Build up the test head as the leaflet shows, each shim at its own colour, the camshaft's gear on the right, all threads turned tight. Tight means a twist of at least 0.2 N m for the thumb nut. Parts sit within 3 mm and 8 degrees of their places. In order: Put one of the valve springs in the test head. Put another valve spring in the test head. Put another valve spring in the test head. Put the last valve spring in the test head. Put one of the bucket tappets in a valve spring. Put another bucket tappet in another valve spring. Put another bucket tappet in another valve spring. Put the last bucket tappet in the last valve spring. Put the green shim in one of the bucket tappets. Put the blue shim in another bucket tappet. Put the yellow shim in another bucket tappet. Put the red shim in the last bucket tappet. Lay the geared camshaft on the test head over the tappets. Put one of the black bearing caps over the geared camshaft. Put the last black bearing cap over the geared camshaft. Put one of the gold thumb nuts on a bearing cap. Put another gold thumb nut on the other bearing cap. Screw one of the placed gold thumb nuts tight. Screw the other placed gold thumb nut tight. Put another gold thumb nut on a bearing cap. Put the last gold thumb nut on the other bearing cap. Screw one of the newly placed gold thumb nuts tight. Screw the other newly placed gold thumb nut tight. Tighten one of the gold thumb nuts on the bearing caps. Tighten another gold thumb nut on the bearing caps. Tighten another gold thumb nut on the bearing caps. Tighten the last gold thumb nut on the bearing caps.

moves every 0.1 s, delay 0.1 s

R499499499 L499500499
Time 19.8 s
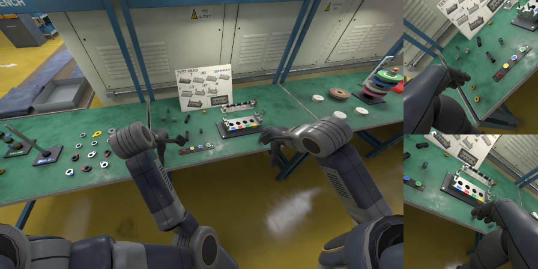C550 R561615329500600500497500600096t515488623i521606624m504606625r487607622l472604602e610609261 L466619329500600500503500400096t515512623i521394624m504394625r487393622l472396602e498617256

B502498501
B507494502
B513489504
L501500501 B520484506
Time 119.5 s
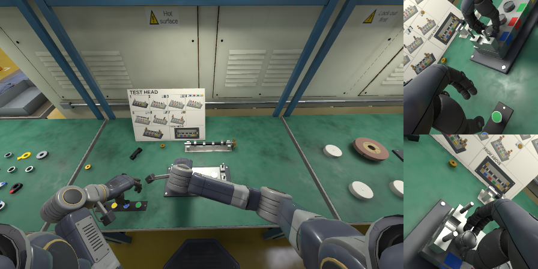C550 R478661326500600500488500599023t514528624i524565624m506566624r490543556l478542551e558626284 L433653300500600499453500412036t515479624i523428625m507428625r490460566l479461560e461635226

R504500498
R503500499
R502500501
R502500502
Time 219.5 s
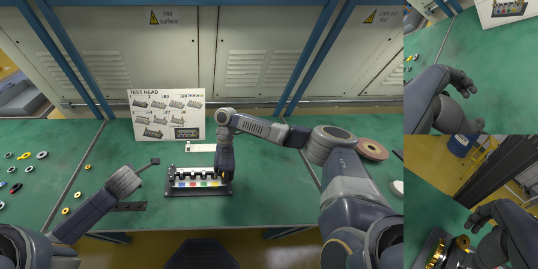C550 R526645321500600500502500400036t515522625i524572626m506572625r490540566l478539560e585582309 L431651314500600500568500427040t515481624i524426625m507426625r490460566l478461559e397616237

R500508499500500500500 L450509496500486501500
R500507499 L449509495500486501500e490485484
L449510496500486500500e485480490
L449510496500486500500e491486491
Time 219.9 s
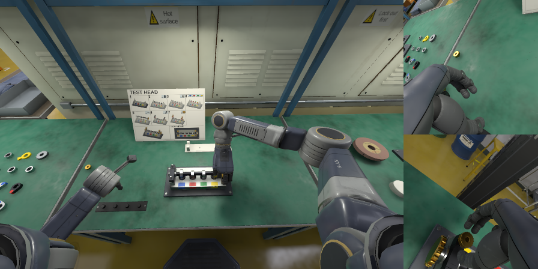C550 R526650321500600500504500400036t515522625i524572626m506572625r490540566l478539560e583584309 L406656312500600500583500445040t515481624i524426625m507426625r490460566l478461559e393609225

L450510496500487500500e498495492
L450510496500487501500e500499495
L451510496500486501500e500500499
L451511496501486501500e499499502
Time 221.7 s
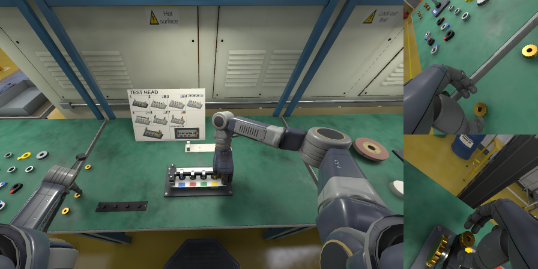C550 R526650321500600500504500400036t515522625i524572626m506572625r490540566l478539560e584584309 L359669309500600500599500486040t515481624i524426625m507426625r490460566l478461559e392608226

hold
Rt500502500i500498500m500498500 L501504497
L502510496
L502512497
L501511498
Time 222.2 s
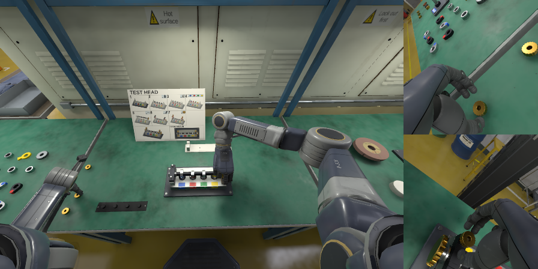C550 R526650321500600500504500400033t515523625i524571626m506571625r490540566l478539560e584584309 L360671308500600500599500485040t515481624i524426625m507426625r490460566l478461559e393609226

R501499499 L501510499501499500500
L501508499t500496500i500504500m500503500
L500504499t500489500i500512500m500511500
L500501499500501500500t500495500i500506500m500505500
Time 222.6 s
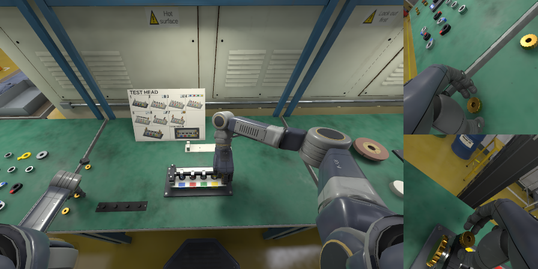C550 R526649321500600500504500400032t515524625i524570626m506571625r490540566l478539560e584584309 L360676308500600500599500487038t515480624i524426625m507426625r490460566l478461559e394611226

L501499499t500495499i499502499r500500499
Lt501489498i499504499m499504499r500500497l501500498
Lt501483496i499508498m499508498
Lr500500497l501500497
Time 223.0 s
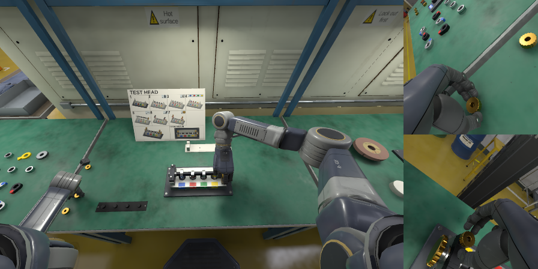C550 R526649321500600500504500400032t515524625i524570626m506571625r490540566l478539560e584584309 L360676308500600500599500486022t515471624i524434625m506433625r490460565l479461559e394611226

Lt501486496i499509498m500507498r500500497
Lm500508498r500500497l501500498
L501498499r500500497l500500498
L501496499t501485495l500500498
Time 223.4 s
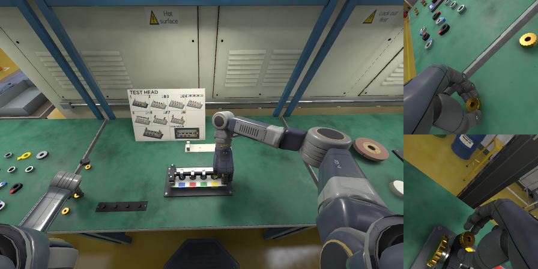C550 R526649321500600500504500400032t515524625i524570626m506571625r490540566l478539560e584584309 L360676308500600500599500486019t515469624i524435625m506435625r490460561l479461556e394611226

L503490500500501501500m500507497r500499497l500500498e496495501
L507484501500503501500e494493499
L518482503500508500500l500499498
L530483505500512499500
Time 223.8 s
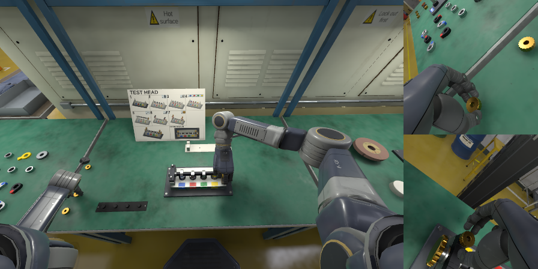C550 R526650321500600500504500400032t515524625i524570626m506571625r490540566l478539560e584584309 L361673308499600500599501484019t515469624i524435625m506435625r490460558l479461553e393609225

L539483508500516500500r499499499
L546482509500519500500e496494497
L549483509500520500500r500499499l500499499e494492500
L549484510500521500500e495494503
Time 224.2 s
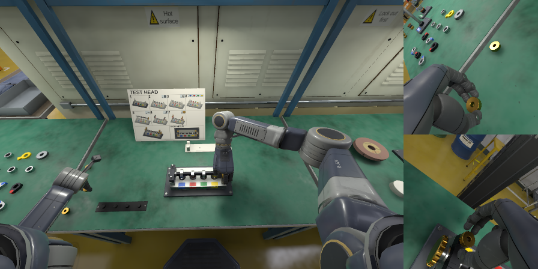C550 R526649321500600500504500400032t515524625i524570626m506571625r490540566l478539560e584584309 L377665312500600500592500462019t515469624i524435625m506435625r490459557l478460552e392607223

L550485511500521500500e495496507
L550485510500520500500r499498499l500499500e494496511
L550486510500520499500e494496515
L549486510500520499500e494497518
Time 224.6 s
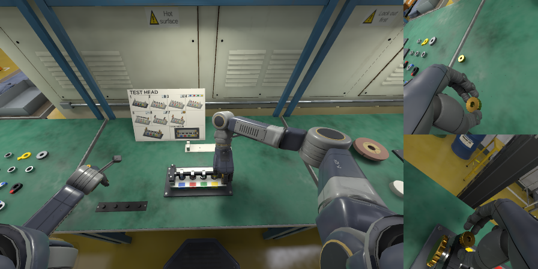C550 R526649321500600500504500400032t515524625i524570626m506571625r490540566l478539560e584584309 L400658317499600500574501432019t515469624i524435625m506435625r490457556l478458551e389605227

L550486510500520500500e495498522
L550487510500520500500e496499525
L550488510500520500500e498501528
L550488510500520499500e499500531
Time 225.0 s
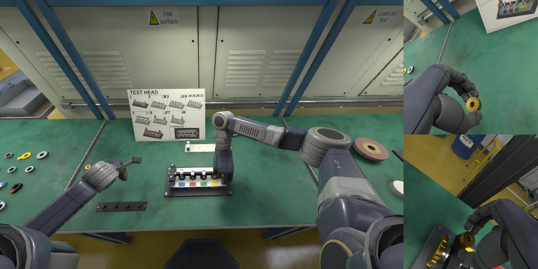C550 R526650321500600500504500400032t515524625i524570626m506571625r490540566l478539560e584584309 L422653322499600500550500413019t515469624i524435625m506435625r489457556l478458551e387605237

L550487510500521499500e501499534
L550488510500521500500e503499537
L550489510501520500500e506500539
L550490510501520500500e508499540
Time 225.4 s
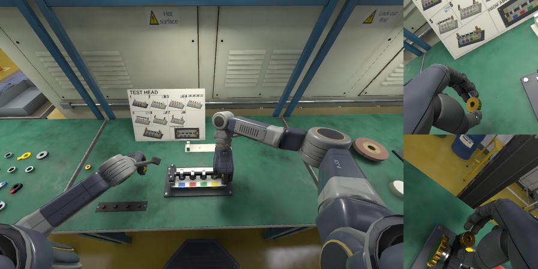C550 R526650321500600500504500400032t515524625i524570626m506571625r490540566l478539560e584584309 L444648327500600499521500402019t515469624i524435625m506435625r489457556l478458551e389604253

L549491510500519500500e511498540
L546493509500518499500e513497537
L536498507500514499500
L524501504500510500500
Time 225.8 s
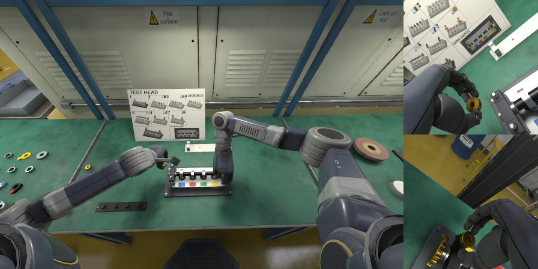C550 R526649321500600500504500400032t515524625i524570626m506571625r490540566l478539560e584584309 L464645332500600500493500400019t515469624i524435625m506435625r489457556l478458551e393603269

L512501501501506500500
hold
hold
hold
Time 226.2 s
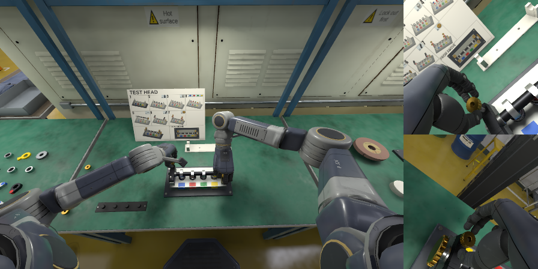C550 R526649321500600500504500400032t515524625i524570626m506571625r490540566l478539560e584584309 L468645333499600500486500401019t515469624i524435625m506435625r489457556l478458551e394603270

hold
hold
L500500499
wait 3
L500501499
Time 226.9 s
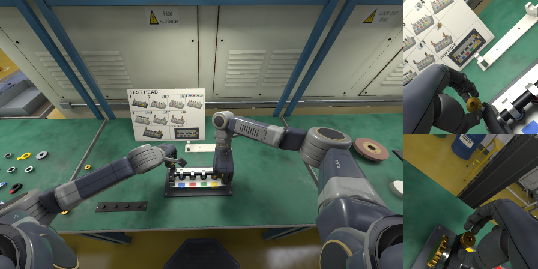C550 R526649321500600500504500400032t515524625i524570626m506571625r490540566l478539560e584584309 L468646333500600500486500401019t515469624i524435625m506435625r489457556l478458551e394603270

L500503498
L500504498
L501504498
L501505499
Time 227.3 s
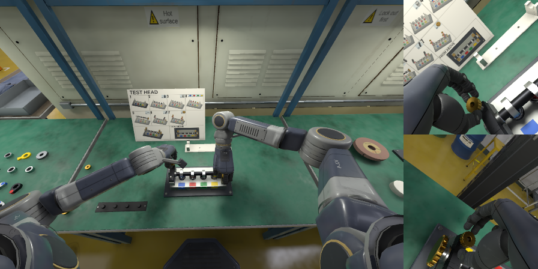C550 R526649321500600500504500400032t515524625i524570626m506571625r490540566l478539560e584584309 L468647332500600500486500401019t515469624i524435625m506435625r489457556l478458551e394604269

L500505499
L500505499
L500503499
hold
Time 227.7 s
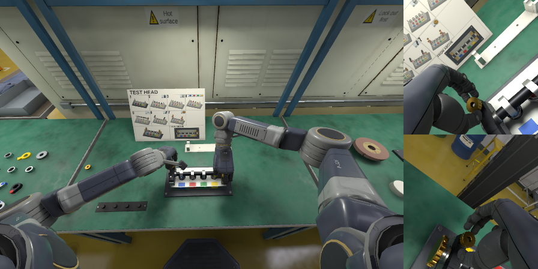C550 R526649321500600500504500400032t515524625i524570626m506571625r490540566l478539560e584584309 L468649332500600500486500401019t515469624i524436625m506435625r489457556l478458551e395605269

hold
R500500499 L500500501
R500500498 L500500502
hold
hold
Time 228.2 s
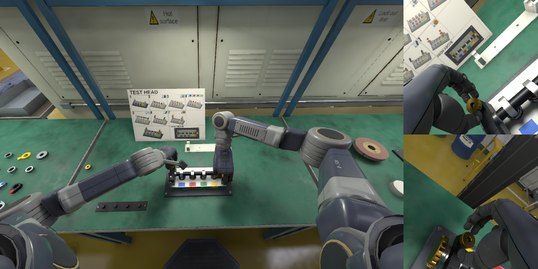C550 R526649321500600500504500400032t515524625i524570626m506571625r490540566l478539560e584584309 L468649333500600500486500401019t515470624i524437625m506436624r489457556l478458551e395605269

hold
Rt500506500i500494500m500495500 L499500501500499500500t501479493i498510497m500507497
R500499499500499500500 Lt502477492m500508497
Rt500505500i500494500m500495500
R500500499500504500500t500504499i500498499m500499499l501500499 L499500501500504500500
R500500499500524500500t501512496i499495498m500496498r500501498l501500498e516505490 L500500500500521500500t501478493m500507498e484479499
